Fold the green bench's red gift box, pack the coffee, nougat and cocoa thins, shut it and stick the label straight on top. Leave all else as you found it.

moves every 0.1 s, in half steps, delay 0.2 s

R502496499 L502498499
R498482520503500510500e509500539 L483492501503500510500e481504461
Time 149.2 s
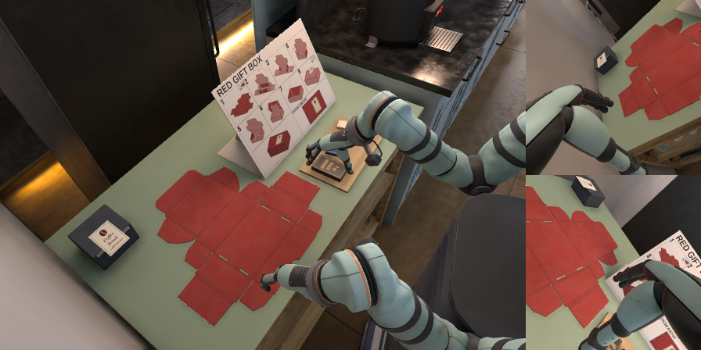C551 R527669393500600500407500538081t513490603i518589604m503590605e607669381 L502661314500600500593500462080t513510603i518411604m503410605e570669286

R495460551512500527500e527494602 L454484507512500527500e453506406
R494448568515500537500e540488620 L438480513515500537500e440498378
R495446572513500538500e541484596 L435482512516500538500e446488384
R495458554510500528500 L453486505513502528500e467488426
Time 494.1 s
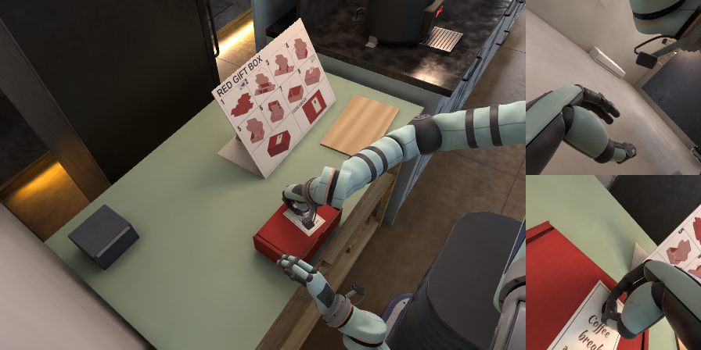C551 R506698381500600500431500572000t514535590i516542591m505538553e584661407 L498680335420517557516599494039t512487605i518435605m504435605e557686238

R511436491m500500502e488472505
Rt501500500m500499504
R503496500i500499500m500499505
hold
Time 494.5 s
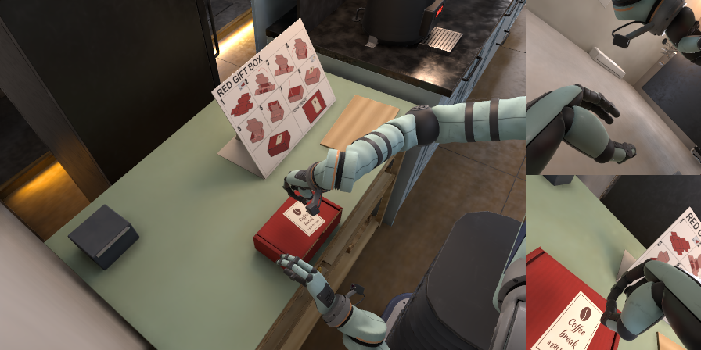C551 R507683380500600500430500572000t514534590i517542590m505538551e581655408 L498679335420517557516599494039t512487605i518435605m504435605e557686238

Ri500499500m500500502
Rt500498502i499504505m500499504
Rt499486512i498519514m499500520
Rt498470515i499537515m498521542
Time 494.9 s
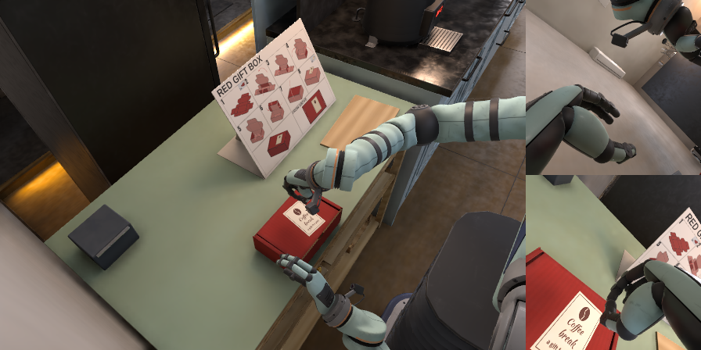C551 R507682380500600500431500572000t514533590i517543591m505537556e581655408 L498680335420517557516599494039t512487605i518435605m504435605e557686238

Rt497463511i502541507m498543544
Rt499470503i503527499m499551529
Rt500482498i502513497
Rt501492498
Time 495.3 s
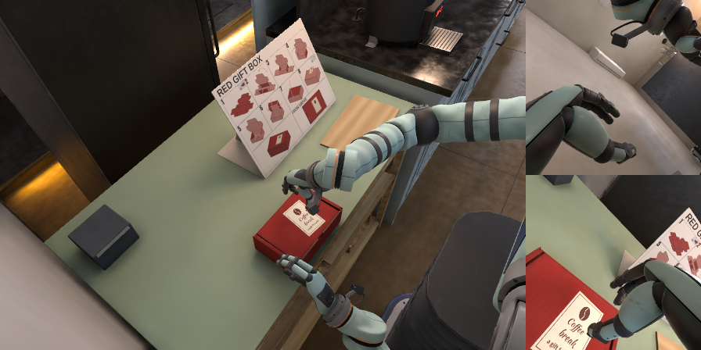C551 R507682379500600500430500572058t512502606i517582606m503562602e581655408 L498679335420517557516599494039t512487605i518435605m504435605e557686238

Rm500507499
hold
R508496506t500503501i500497501m500498500
R528498540503496497500t500504501i500495501m500495500e520498540
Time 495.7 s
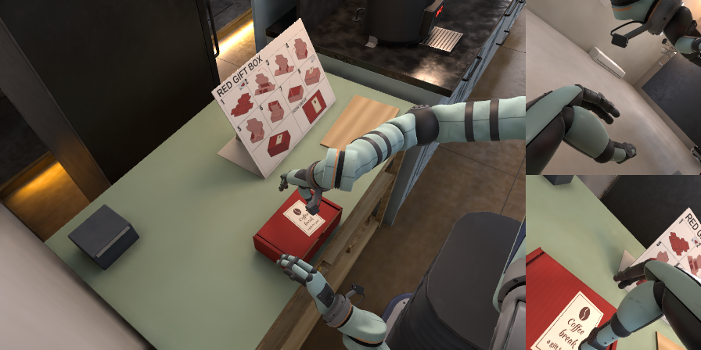C551 R507682379500600500430500572081t513490603i518590604m503588605e581655408 L498679335420517557516599494039t512487605i518435605m504435605e557686238

R550498576506494495500t500504501i500495501e543498571
R561498592505494496500t500505501i500494501m500495500e558504579
R563500595505496496500i500497501m500499500
R561500595505496496500t500513502i500492501m500496500
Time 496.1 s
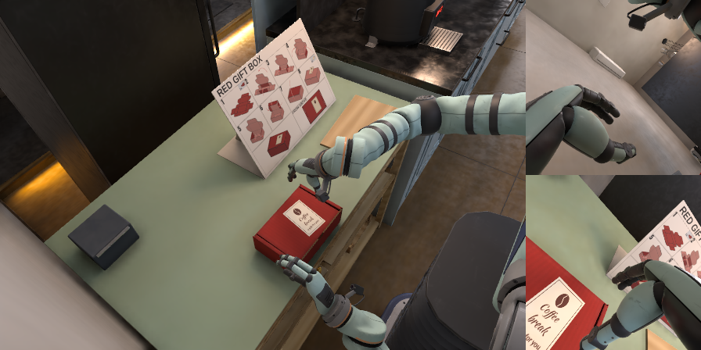C551 R514682390502600503428500570078t513494604i518585605m503584605e586655417 L498679335420517557516599494039t512487605i518435605m504435605e557686238

R559500594t500502500i500499500m500499500
R562502594503498497500t500510501i500494501m500496500
R562502594505498496500t500495499i500502499m500499500
R562502594503498495500t500502500i500498500m500497500
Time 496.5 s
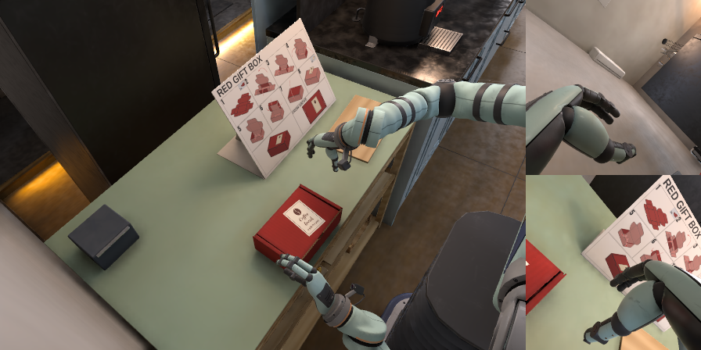C551 R527683411503600505426499568067t513501606i518579606m504581605e602656432 L498679335420517557516599494039t512487605i518435605m504435605e557686238

R562504594502498496500t500511500i500492500m500495500
R559504594503498497500t500499500i500501500m500499500
R558504592503498497500t500494499i500504499m500502500
R560506591503498497500
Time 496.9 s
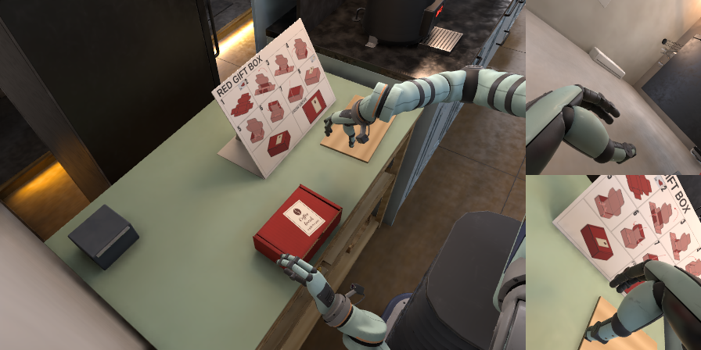C551 R541684432506600507425499566056t513507606i518574606m504577605e621655443 L498679335420517557516599494039t512487605i518435605m504435605e557686238

R561506592503498497500
R561508592503498497500m500501500
R560508591
R560510591502498499500
